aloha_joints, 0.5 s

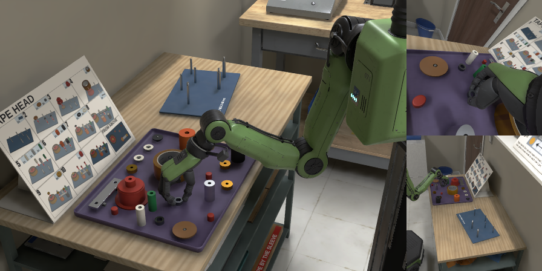R joints 12 -2 111 -86 -4, 526 -137 19, 0 0 -100, 100 7 0, 17, tips 15 31 125, 24 63 125, 6 62 125, -10 41 59. Torso joints 687. Base. Camera 660 965 918, -15 -83 -54, -98 19 -2
[0.210, -0.042, 1.940, -1.509, -0.071, 0.17, 0.015, 0.031, 0.125, 0.024, 0.063, 0.125, 0.006, 0.062, 0.125, -0.010, 0.041, 0.059, 0.687, 0.000, 0.000, 0.000]

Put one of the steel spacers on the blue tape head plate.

[0.288, -0.021, 2.026, -1.677, -0.029, 0.02, 0.016, 0.043, 0.121, 0.023, 0.058, 0.124, 0.006, 0.056, 0.123, -0.010, 0.042, 0.057, 0.687, 0.000, 0.000, 0.000]
